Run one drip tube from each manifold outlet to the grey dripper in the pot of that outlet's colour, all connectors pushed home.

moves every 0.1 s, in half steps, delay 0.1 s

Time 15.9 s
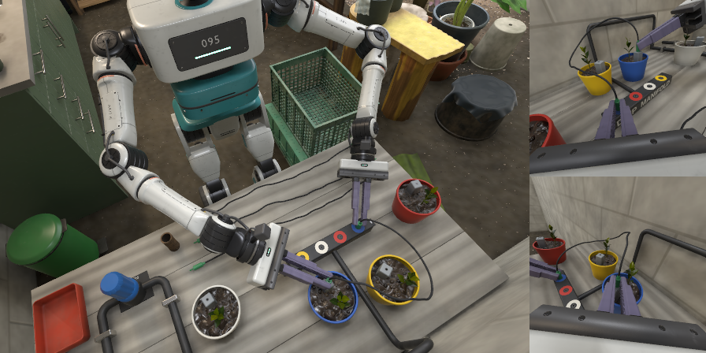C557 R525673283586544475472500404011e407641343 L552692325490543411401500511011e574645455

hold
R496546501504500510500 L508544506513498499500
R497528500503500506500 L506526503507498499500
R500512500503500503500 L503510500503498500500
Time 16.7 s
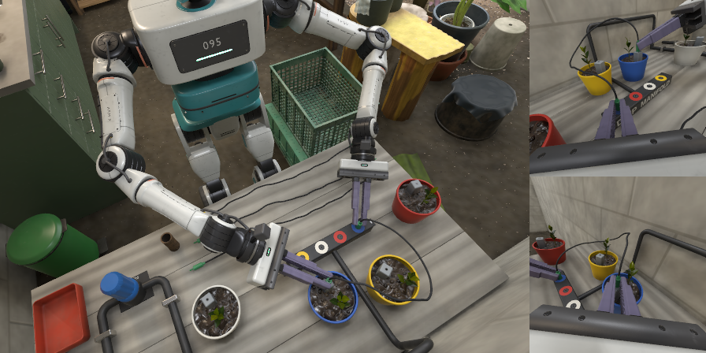C557 R525673283586544475472500404011e404641343 L552692325490544411401500511011e574645456

hold
R500498500500500500512 L501496499499500499512
R500500500 L501498499
L501500499500500500500
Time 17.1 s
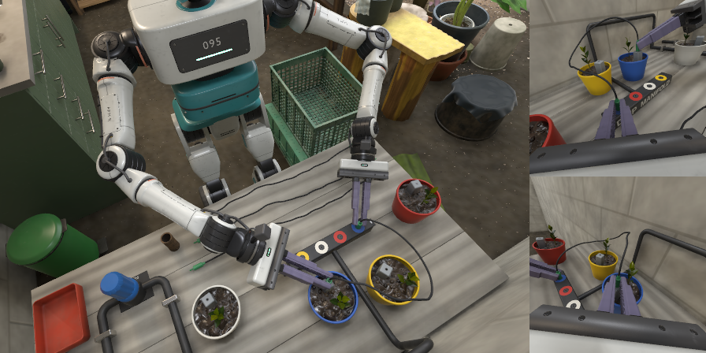C557 R525673283586545475472500404013e405640343 L552692325490544411401500511011e574645456

hold
hold
L500506503
hold
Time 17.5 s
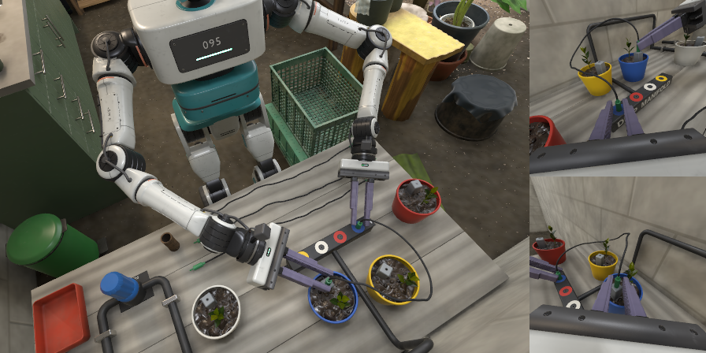C557 R525673283586544475472500404023e405640343 L552692324490544411401500511023e574644456

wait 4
R500502500 L499502501
hold
L500502500
hold
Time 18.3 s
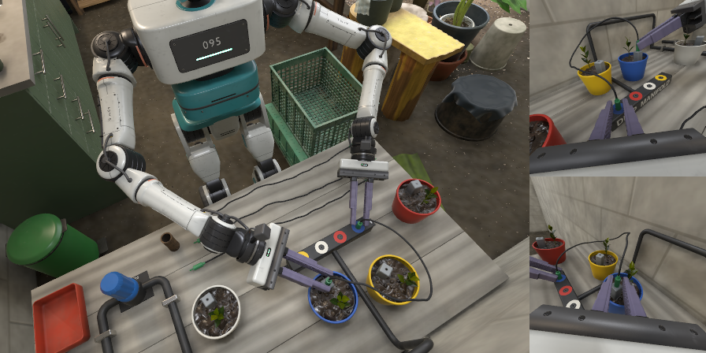C557 R525673283586544475472500404023e405641343 L552692325490544411401500511023e574645456

hold
R487494504 L501496507
R470484509500500500507 L501490516500500500507
R449472513498498504500 L504480527504502496500
R436468517498496513500 L506476536510506493500
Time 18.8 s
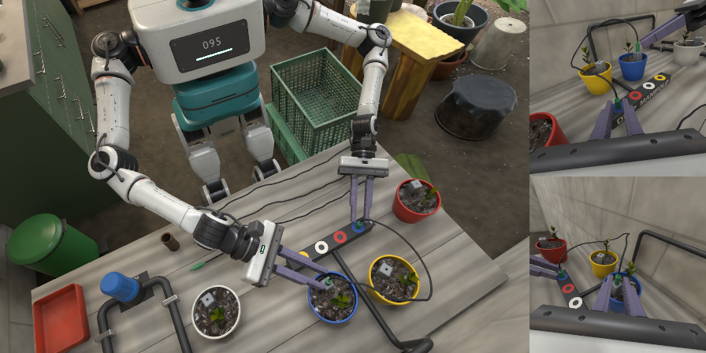C557 R519670285586545475472499404025e397639341 L552690328490545411401501512023e575642459

R437474518499492523500 L506478536519512488500
R444482517498488530500 L506484530525514482500
R450488514496486534500 L505484526527516482500
R450490514496486534500 L505486526529516481500e507452487
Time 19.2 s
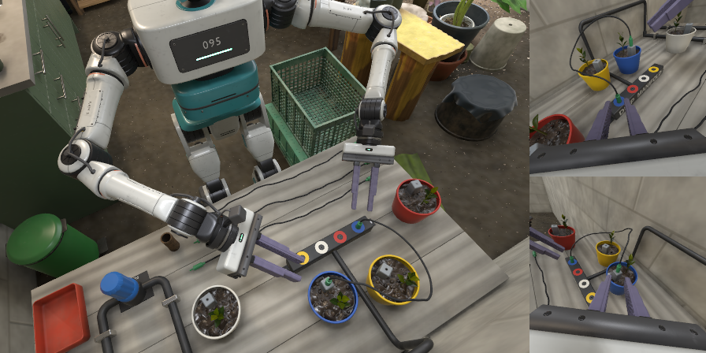C557 R506665289576561480480492402030e389629339 L554686335488560421403509522030e578629459

R451494516499486534500 L505484526529516481500
R450498514499488534500 L505484526529516481500
R450500514496488534500 L505486526529516481500
R450502514496486534500 L508488526527516482500
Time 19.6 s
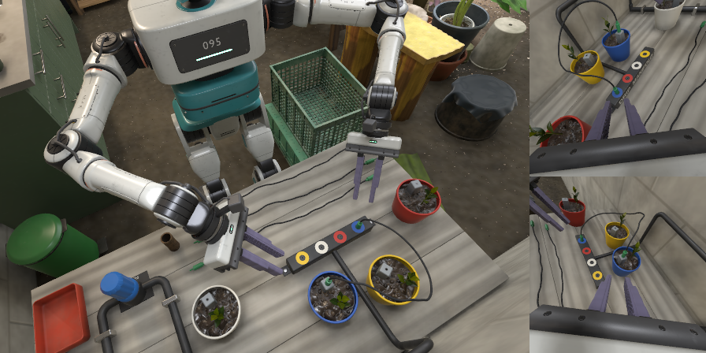C557 R495664292560578485493486401030e389621338 L555682341489577438408517537030e579622455

R450506514496486534500 L508488526527516482500
R450510514498488535500 L509490527529516481500
R450510514498488535500 L508492529529516481500
R453512514496488534500 L508496529529516481500
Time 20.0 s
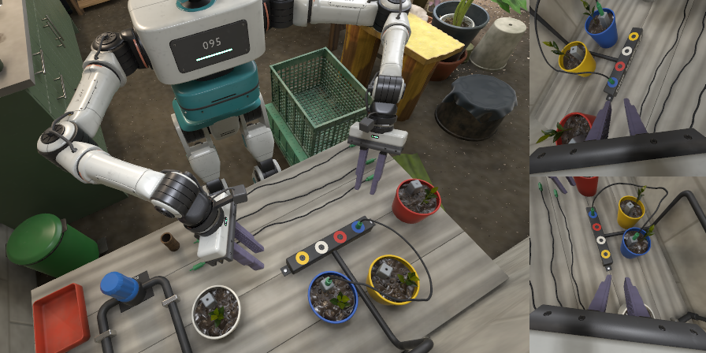C557 R484666295539591487507484402030e391615338 L557680347494590456417520552030e578618449

R453516514498488532500e513474502 L511498529527516480500
R453518514498486532500 L509500530527516480500
R454518513496488534500 L509502530529514481500
R454522513496488534500 L509506527529514481500
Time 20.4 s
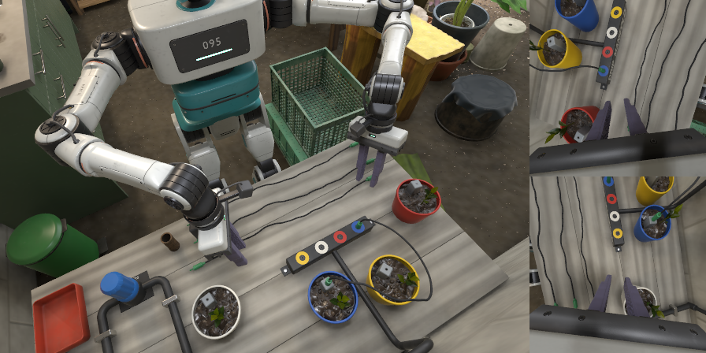C557 R473670298517598488520484403030e394610338 L559680353504597476427519565030e576614441

R454524513496488534500 L509510527527516482500
R456526512496488534500 L509512527526516481500
R457526510496488534500 L509514527527516480500
R459528512498488532500 L511516523527516480500
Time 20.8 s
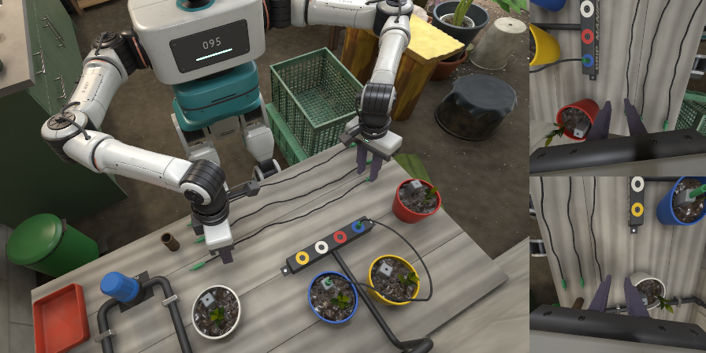C557 R463675301493599485533488406030e398609338 L561682359517598496438514577030e573612433

R460530510498488532500 L509518521529514481500
R459532509498486535500 L509520521527514482500
R457536507496488534500 L511524520526516481500
R459542506498490530500 L512528519525514482500
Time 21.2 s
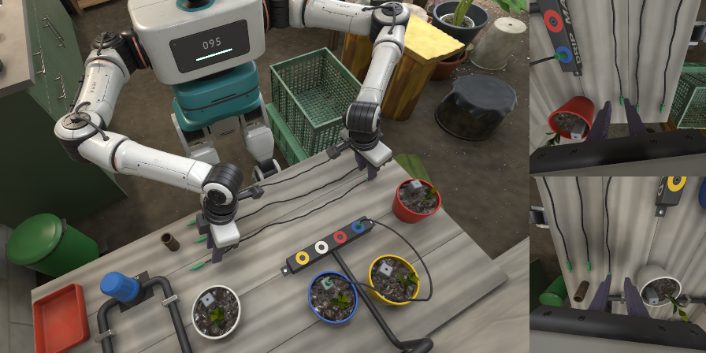C557 R454682302470593481544496410030e404610339 L563687364531594513449505586030e568613424

R459548503498492521500 L512530516519510488500
R462550500498496513500 L512532513510506493500
R472540499 L510526510
R482528498 L507516504
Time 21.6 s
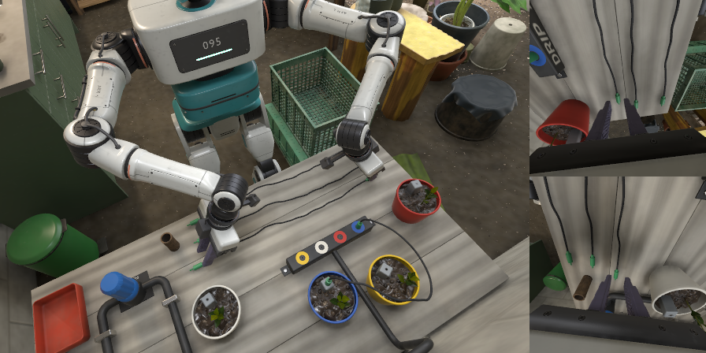C557 R446693303460589479547500412030e403615339 L566693367538590520454500589030e567615422

L503508503
R499504499
hold
hold
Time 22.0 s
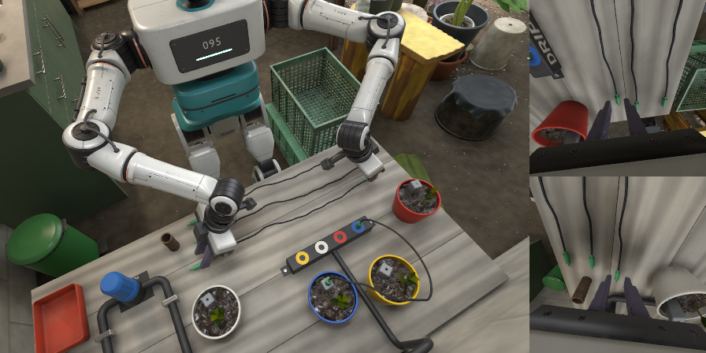C557 R445694302461589479547500412030e402616339 L566694367538590520454500589030e567616422

hold
hold
hold
L501498499
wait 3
R499504499500498500490 L503506503500500500493
R496510498 L506512503
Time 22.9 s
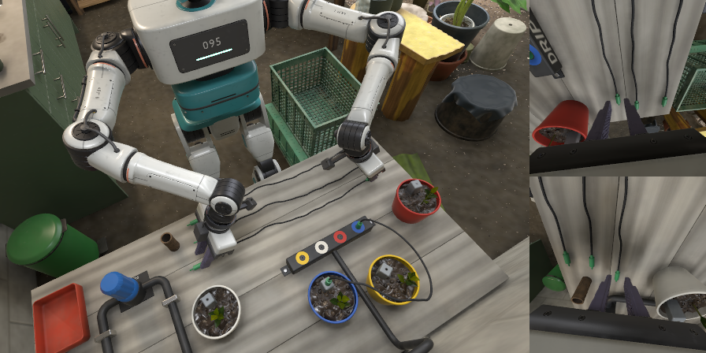C557 R445694302461589479547500412030e402616339 L566694367538590520454500589030e567616422

R490520495 L510522505
R487526493 L513526505501498499500
R487526493 L514526506
R490524495 L511524506e501502501
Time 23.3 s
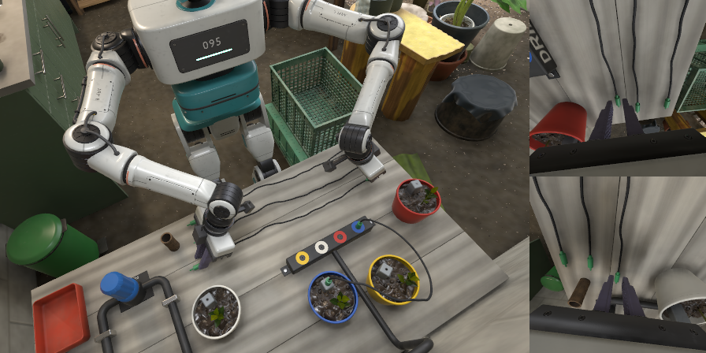C557 R443699301461589478548500412020e401618338 L569699368538590521453500588023e567618422

R492520497 L510522505
R493516496 L507516502
R496510496 L506510503
R499506499500500500480 L503506503500500500477
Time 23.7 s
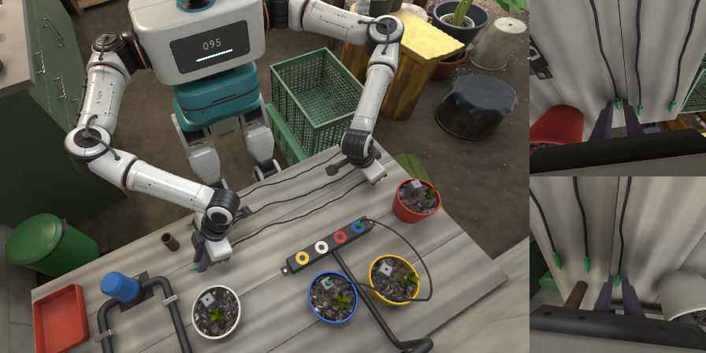C557 R442703300461589479548500412020e400620338 L570703369538590521453500588023e567619423

R499502501
R497502503 L500502500
hold
hold
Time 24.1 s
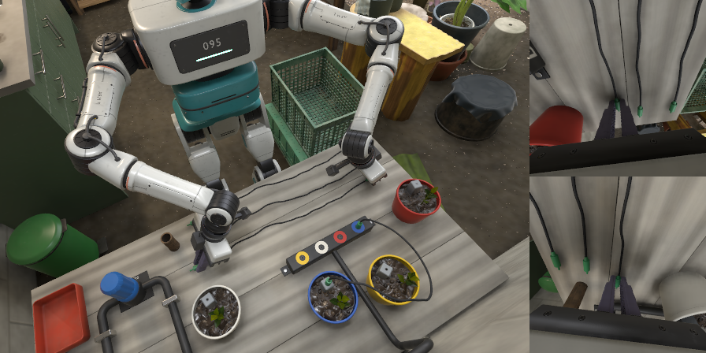C557 R441703301461589478548500412011e400620338 L571703369538590521453500588011e567619423

hold
R500484500 L500484500
R501464501 L499464499
R503436503501502499500 L497438497499498501500
